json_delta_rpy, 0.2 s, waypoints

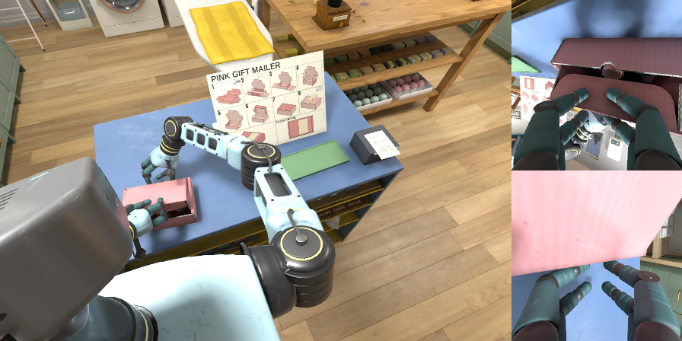R 557 9 848, -11 57 -81, 8 82 57, 17, tips 18 -17 130, 19 17 130, -19 15 129, -19 -15 129. L 411 12 919, 64 -42 -64, 34 91 -26, 23, tips 19 21 131, 19 -19 131, -19 -19 131, -19 17 130. Base. Camera -8 -121 1627, 52 -21 -83, -35 -94 2

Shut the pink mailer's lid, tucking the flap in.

{"right": {"position": {"x": -1.7, "y": 0.5, "z": -1.3}, "rotation": {"roll": -0.1, "pitch": 0.0, "yaw": 0.3}, "grip": 0.19, "thumb": {"thumb_x": 0.0, "thumb_y": -2.2, "thumb_z": 0.8}, "index": {"index_x": 0.0, "index_y": 2.0, "index_z": 0.0}, "middle": {"middle_x": 0.0, "middle_y": 3.3, "middle_z": 0.6}, "ring": {"ring_x": 0.0, "ring_y": -3.3, "ring_z": 0.6}}, "left": {"position": {"x": -3.8, "y": 0.4, "z": -8.3}, "rotation": {"roll": -0.2, "pitch": -1.7, "yaw": 0.0}, "grip": 0.25, "thumb": {"thumb_x": -0.4, "thumb_y": 4.5, "thumb_z": 1.1}, "index": {"index_x": 0.0, "index_y": -1.1, "index_z": -0.8}, "middle": {"middle_x": 0.0, "middle_y": 0.1, "middle_z": 0.1}, "ring": {"ring_x": 0.0, "ring_y": 5.0, "ring_z": 2.0}}, "base": {"forward": -0.1, "left": 0.1, "turn_left": 0.0}}
